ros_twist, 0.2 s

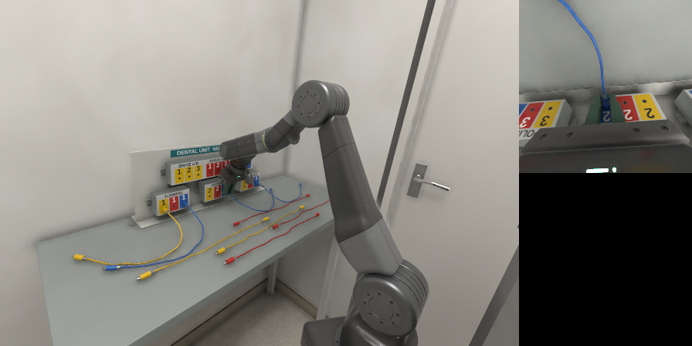R 647 291 910, 36 22 -91, -53 85 0, 15. Base. Camera -254 387 1298, 92 -23 -31, -22 -97 8

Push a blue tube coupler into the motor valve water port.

twist: {linear: {x: -0.002, y: -0.001, z: 0.002}, angular: {x: 0.00, y: 0.00, z: 0.00}}
gripper: {position: 0.024}
cmd_vel: {linear: {x: -0.002, y: -0.001}, angular: {z: 0.00}}
